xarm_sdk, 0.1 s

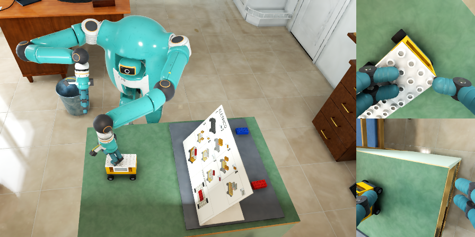R 417 -125 1020, 45 13 -88, -75 -48 -45, 99, tips 0 -59 146, 12 58 147, -12 58 147. L 610 75 954, -1 0 -100, -49 -87 0, 37, tips 0 27 129, 12 -26 129, -12 -26 130. Base. Camera 1182 430 1964, -65 -9 -75, -22 97 8
right.set_servo_cartesian([416.6, -125.0, 1019.5, -152.8, -6.7, -61.1])
right.set_gripper_position(669)
right.move_thumb(0.0, -58.7, 145.7)
right.move_index(11.5, 57.6, 146.7)
right.move_middle(-11.5, 57.6, 146.7)
left.set_servo_cartesian([610.0, 74.8, 953.8, 179.7, 0.7, -29.6])
left.set_gripper_position(247)
left.move_thumb(0.0, 27.5, 129.2)
left.move_index(11.5, -26.4, 129.2)
left.move_middle(-11.5, -26.3, 129.7)
base.move(0.0, 0.0, 0.0)

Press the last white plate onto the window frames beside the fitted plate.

right.set_servo_cartesian([417.5, -124.8, 1019.6, -152.9, -6.7, -61.1])
right.set_gripper_position(673)
right.move_thumb(0.0, -59.0, 145.6)
right.move_index(11.5, 57.9, 146.6)
right.move_middle(-11.5, 57.9, 146.6)
left.set_servo_cartesian([610.0, 75.6, 940.9, 178.5, 1.2, -29.6])
left.set_gripper_position(146)
left.move_thumb(0.0, 20.0, 126.5)
left.move_index(11.5, -21.6, 128.5)
left.move_middle(-11.5, -20.5, 128.7)
